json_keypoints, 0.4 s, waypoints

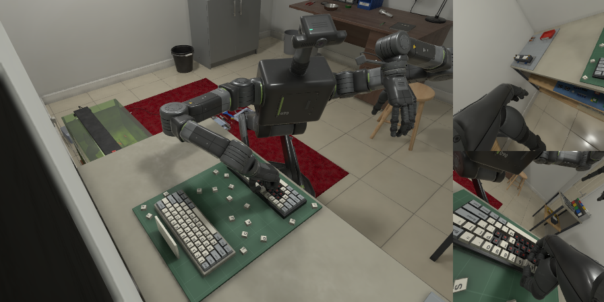R 503 -210 43, 6 2 -100, -34 94 0, 4, tips 18 32 107, 18 59 109, 7 43 68, -10 41 61, -22 40 55. L 458 172 244, 0 0 -100, -100 0 0, 96, tips 15 12 123, 21 -106 124, 4 -106 125, -13 -107 122, -28 -104 102. Base. Camera 1112 -401 754, -75 9 -65, 13 99 -2
{"right": {"points": [495.6, -212.5, 162.9, 507.3, -221.2, 43.2, 499.2, -198.8, 43.1], "thumb": [17.9, 32.2, 107.0], "index": [18.1, 58.9, 108.5], "middle": [6.7, 43.3, 68.4], "ring": [-10.3, 40.7, 60.5], "little": [-21.8, 40.1, 54.7]}, "left": {"points": [457.6, 171.7, 363.5, 400.0, 171.6, 243.3, 516.0, 171.8, 243.7], "thumb": [15.1, 12.0, 123.1], "index": [21.1, -105.7, 124.2], "middle": [4.0, -106.2, 125.3], "ring": [-12.5, -106.9, 121.5], "little": [-28.1, -104.4, 102.2]}, "base": [0.0, 0.0, 0.000]}

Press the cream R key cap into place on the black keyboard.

{"right": {"points": [494.7, -190.0, 160.8, 507.3, -194.4, 41.2, 497.6, -176.9, 41.2], "thumb": [17.5, 35.3, 106.8], "index": [18.4, 55.1, 107.9], "middle": [6.6, 43.3, 69.1], "ring": [-10.5, 40.9, 60.4], "little": [-21.4, 40.1, 54.6]}, "left": {"points": [456.6, 171.3, 364.1, 399.0, 171.1, 243.9, 515.0, 171.4, 244.3]}, "base": [-0.1, 0.2, 0.000]}
